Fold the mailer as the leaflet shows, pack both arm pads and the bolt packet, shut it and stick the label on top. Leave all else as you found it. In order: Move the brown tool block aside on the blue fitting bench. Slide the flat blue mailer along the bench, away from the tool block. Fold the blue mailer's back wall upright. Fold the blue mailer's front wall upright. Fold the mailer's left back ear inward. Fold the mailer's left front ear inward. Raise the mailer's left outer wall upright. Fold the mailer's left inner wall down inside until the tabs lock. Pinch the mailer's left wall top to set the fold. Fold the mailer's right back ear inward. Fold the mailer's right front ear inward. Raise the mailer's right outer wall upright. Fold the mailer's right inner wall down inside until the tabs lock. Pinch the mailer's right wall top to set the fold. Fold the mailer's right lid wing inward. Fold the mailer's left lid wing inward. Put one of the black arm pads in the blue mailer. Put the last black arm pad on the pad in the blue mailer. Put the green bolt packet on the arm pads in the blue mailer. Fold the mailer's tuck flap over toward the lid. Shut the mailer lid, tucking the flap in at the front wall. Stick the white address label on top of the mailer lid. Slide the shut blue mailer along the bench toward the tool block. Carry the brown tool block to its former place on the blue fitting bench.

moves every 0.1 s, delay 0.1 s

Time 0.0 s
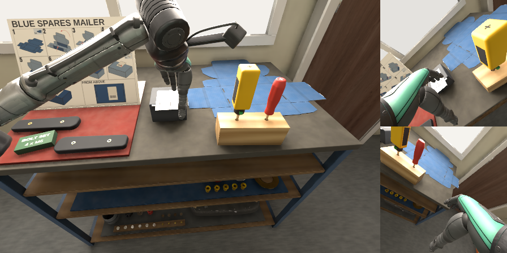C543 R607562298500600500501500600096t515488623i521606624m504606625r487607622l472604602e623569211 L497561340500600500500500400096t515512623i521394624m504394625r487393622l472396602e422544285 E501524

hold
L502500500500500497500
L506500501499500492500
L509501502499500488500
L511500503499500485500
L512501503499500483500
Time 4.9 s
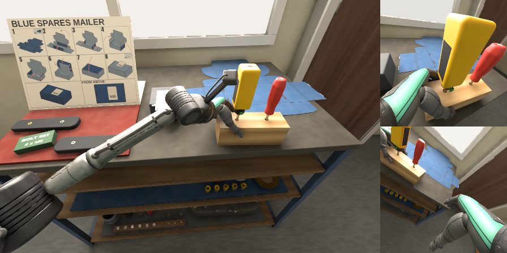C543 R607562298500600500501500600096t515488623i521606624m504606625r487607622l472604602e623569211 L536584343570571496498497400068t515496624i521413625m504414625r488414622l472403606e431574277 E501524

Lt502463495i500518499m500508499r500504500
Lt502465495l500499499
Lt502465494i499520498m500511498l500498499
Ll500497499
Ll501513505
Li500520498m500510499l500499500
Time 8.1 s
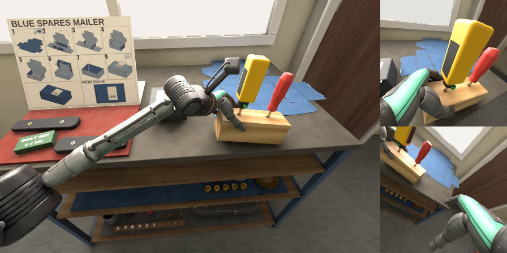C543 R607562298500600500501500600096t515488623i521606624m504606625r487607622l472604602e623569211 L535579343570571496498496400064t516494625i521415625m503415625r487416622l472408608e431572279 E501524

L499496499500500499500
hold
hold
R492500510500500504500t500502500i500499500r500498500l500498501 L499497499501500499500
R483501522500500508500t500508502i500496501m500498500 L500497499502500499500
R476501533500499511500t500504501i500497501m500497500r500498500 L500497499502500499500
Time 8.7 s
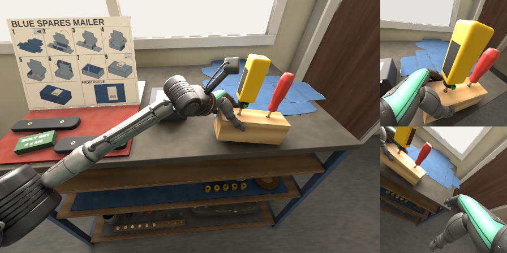C543 R605563301497600500500500600096t515489623i521604625m504606625r487605622l472603603e624568212 L535579343571571496498497400064t515494625i521415625m504415625r487416622l472408608e430572279 E501524

R471501539500499513500t500499500i500500501m500498500 L499497499502500499500
R469501542501499514500 L499497499502500500500
R469501541501499514500e512444515 L499497499502500500500
R473502537501500513500e508425512 L499497499502500499500
R476502535500501513500e500414514 L499497499502500499500
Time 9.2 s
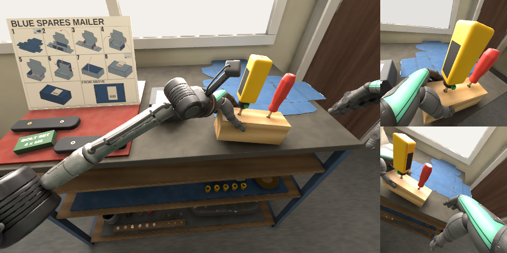C543 R589563321475597499498501600096t515490624i521602625m504604625r488604622l472602603e630548220 L536579343570571499497501400064t515494625i521415625m504415625r487416622l472407608e430572278 E501524

R476501536501501513500
R472503539501500513500
R471507538501500513500
R471513532501500511500 L499497499
R475518521501500508500
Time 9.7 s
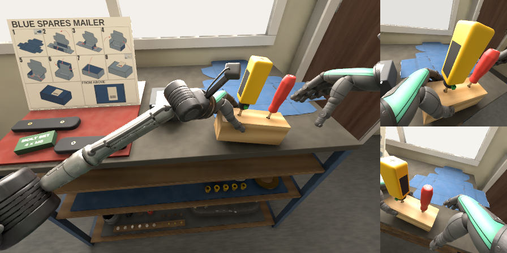C543 R574566340455589497497501600096t515490624i521602625m504604625r487604622l472602603e625514234 L536579343571571500497502400064t515494625i521415625m504415625r487416622l472407608e430573278 E501524

R480520509 Lr501504499l499500500
R487516501
R494508498
hold
hold
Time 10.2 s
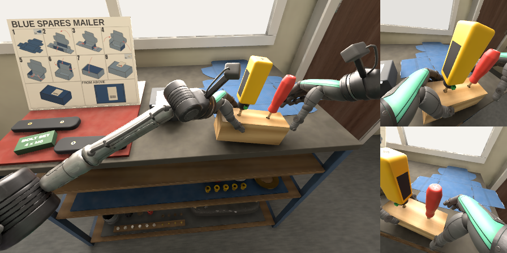C543 R567574344450587498497501600096t515490624i521602625m504604625r487604622l472602603e622513243 L536579343571571500498502400064t514494625i521415625m504415625r488416621l471407608e430573278 E501524

hold
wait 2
R499497499 Lt501464494l501500500
hold
hold
Lt503464494r500504500l500499500
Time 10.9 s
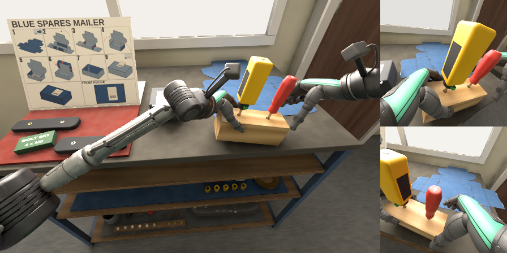C543 R567573344450587498497500600096t515490624i521602625m504604625r487604622l472602603e622513243 L536579343571571500498502400064t513494624i521415625m504415625r488415621l472405607e430573278 E501524

hold
R499501499
R495508499
R491515499 Lt505464494
R489518499
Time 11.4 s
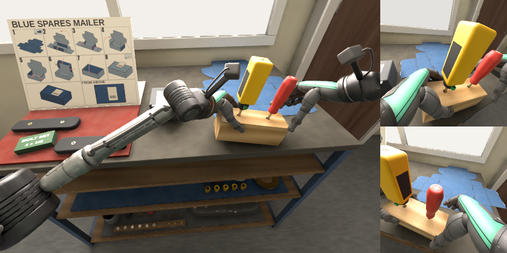C543 R566575344450587498497500600096t515490624i521602625m504604625r487604622l472602603e621513243 L535579343571571500497502400064t513494624i521415625m504415625r488415621l472404607e430573278 E501524

R489517499
R490515499
R492512499
R495506499
hold
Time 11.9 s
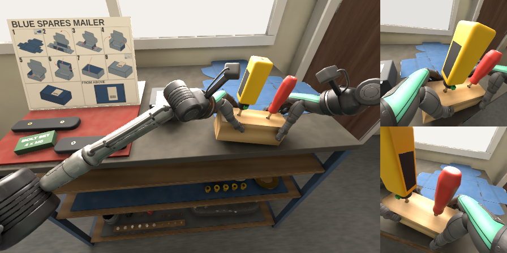C543 R561584344450587498497500600096t515490624i521602625m504604625r487604622l472602603e619513248 L535579343571571500497502400064t514494625i521415625m504415625r488415621l472405607e430573278 E501524

hold
Rl500502499 Lt505464494l499500500
Rt500505501i500497500m500495500r500495500l500499501
R500499499i500497500
Rt500506500m500495500r500495500
Rt500504500m500495500r500495500l500497502
